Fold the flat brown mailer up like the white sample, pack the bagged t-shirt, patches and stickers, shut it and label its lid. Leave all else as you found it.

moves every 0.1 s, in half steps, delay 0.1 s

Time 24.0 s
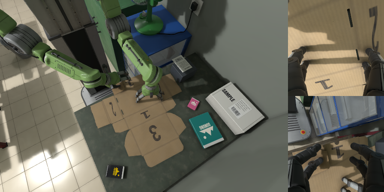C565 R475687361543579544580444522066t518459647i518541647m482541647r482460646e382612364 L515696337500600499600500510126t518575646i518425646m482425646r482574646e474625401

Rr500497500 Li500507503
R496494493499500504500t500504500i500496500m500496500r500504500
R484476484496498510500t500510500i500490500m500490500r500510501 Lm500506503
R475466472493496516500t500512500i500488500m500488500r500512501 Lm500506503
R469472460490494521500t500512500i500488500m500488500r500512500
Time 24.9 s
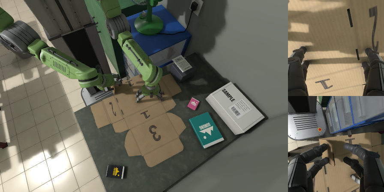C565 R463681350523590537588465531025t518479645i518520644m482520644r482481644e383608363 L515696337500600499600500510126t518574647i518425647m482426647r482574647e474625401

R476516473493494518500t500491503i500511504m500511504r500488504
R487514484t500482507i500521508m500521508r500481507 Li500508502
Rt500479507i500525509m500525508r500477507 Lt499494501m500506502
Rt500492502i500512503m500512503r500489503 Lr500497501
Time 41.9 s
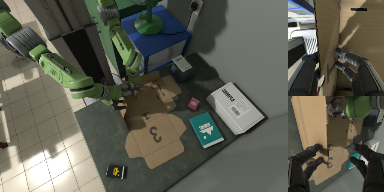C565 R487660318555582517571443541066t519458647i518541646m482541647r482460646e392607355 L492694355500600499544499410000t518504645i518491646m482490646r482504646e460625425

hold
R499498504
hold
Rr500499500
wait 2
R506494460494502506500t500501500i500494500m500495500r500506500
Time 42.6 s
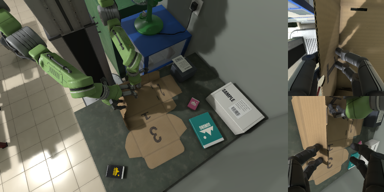C565 R486659319555582517571443541066t519459647i518541646m482541647r482460646e391607355 L492694355500600499544499410000t518504645i518491646m482490646r482504646e460625425

R513488419487504510500i500489500m500489500r500512500
R517486401486504511500t500499500i500488500m500488500r500512500
R514492407484504513500i500488500m500488500r500512500
R497508432483504514500t500507499i500493498m500493498r500507498
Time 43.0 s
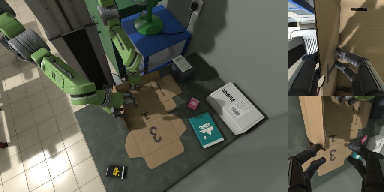C565 R489658305551585511575450543057t519459647i518532647m482533647r482468647e399605348 L492694355500600499544499410000t518504645i518491646m482490646r482504646e460625425

R476530462482504516500t500511499i500492498m500492498r500508498
R462546487479506515500t500513499i500492498m500492498r500508498
R458552506480506514500t500501501i500500502m500499501r500500502
R462554510484504513500t500503501i500502502r500498502
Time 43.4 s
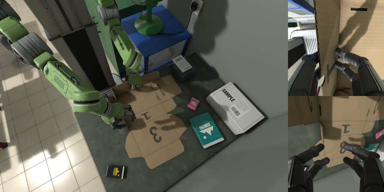C565 R485663294541591498581464547038t519469646i518523645m482524645r482478645e401605346 L492694355500600499544499410000t518504645i518491646m482490646r482504645e460625425

R470554507487504510500t500503501
R484550504
R496546504t500505500r500499500
R501542504499500501500t500513496i500482494m500482494r500518494
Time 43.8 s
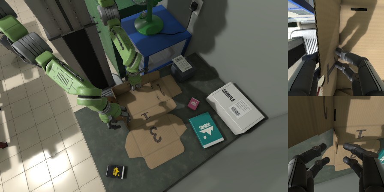C565 R478675295534593489584474547036t519472647i518524647m482524647r482476647e397610350 L492694355500600499544499410000t518504645i518491646m482490646r482504645e460625425

R501540504t500502500i500501500m500501500r500499500
R501522501i500503501m500503501
hold
R500500503i500504501m500504501
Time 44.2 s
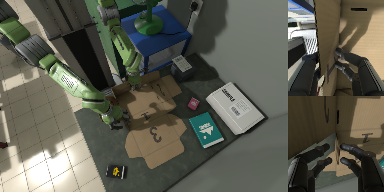C565 R479683295534593488585475547027t519478646i518520646m482520646r482480646e398611350 L492694355500600499544499410000t518504645i518491646m482490646r482504645e460625425

hold
Rt500503500i500496500m500497500r500503500
Rt500505500i500494500m500495500r500505500
Rt500505500m500495500r500505500
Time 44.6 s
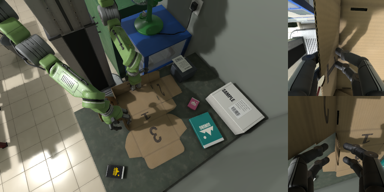C565 R479683295534593488585475547032t519476647i518524647m482524647r482476647e398611350 L492694355500600499544499410000t518504645i518491646m482490646r482504645e460625425

Rt500505500i500494500m500495500r500505500
Rt500505500i500494500m500495500r500505500
Rt500505500i500494500m500495500r500505500
Rt500505500i500494500m500495500r500505500
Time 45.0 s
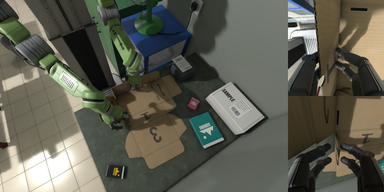C565 R479683295534593488585475547018t519483647i518517647m482518647r482482647e398611350 L492694355500600499544499410000t518504645i518491646m482490646r482504645e460625425

Rt500505500i500494500m500495500r500505500
Rt500505500i500494500m500495500r500505500
Rt500505500i500494500m500495500r500505500
Rt500505500i500494500m500494500r500505500
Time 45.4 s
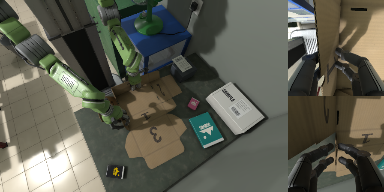C565 R479683295534593488585475547005t519489647i518510647m482512647r482488647e398611350 L492694355500600499544499410000t518504645i518491646m482490646r482504645e460625425

Rt500505500i500499499m500494500r500503500
Rt500501500i500497499m500497500
Rt500513493i500477488m500482490r500520490
Rt500525484i500460473m500466476r500536476
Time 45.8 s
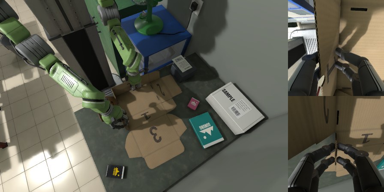C565 R479683295534593488585475547000t519493647i518509648m482507647r482490647e398611350 L492694355500600499544499410000t518504645i518491646m482490646r482504645e460625425

Rt500533476i500452459m500457463r500546462
Rm500459465
Rr500544464
Rt500530478
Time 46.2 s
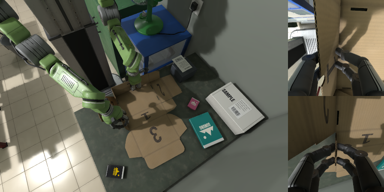C565 R479683295534593488585475547000t519495645i518507647m482505645r482493646e398611350 L492694355500600499544499410000t518504645i518491646m482490646r482504645e460625425

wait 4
R497496500
hold
hold
hold
Rt500496498i500486491m500459466
Rt500484499i500508499
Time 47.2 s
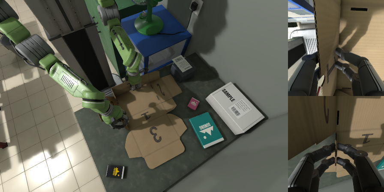C565 R479683295534593488585475547000t519495645i518507647m482505645r482493646e398611350 L492694355500600499544499410000t518504645i518491646m482490646r482504645e460625425

Rt500486497m500460467
Rt500482499i500509499
R500498500t500488501i500511500
Rt500494503i500511501
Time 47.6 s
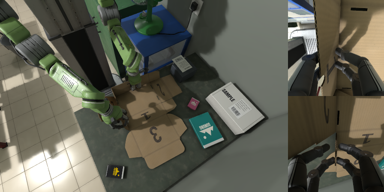C565 R479683295534593488585475547021t519477643i518514645m482505645r482493646e398611350 L492694355500600499544499410000t518504645i518491646m482490646r482504645e460625425

Rt500500503i500508502
hold
hold
hold
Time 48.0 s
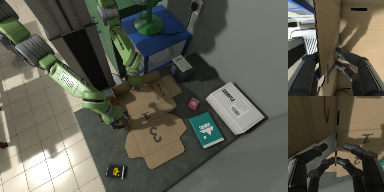C565 R479683295534593488585475547033t519475646i518524647m482505645r482493646e398611350 L492694355500600499544499410000t518504645i518491646m482490646r482504645e460625425

hold
R503490517 L499508504511500506500
R504484533 L499508501523500511500
R496484541 L499506501527500513500
R486486540 L500506500525500511500
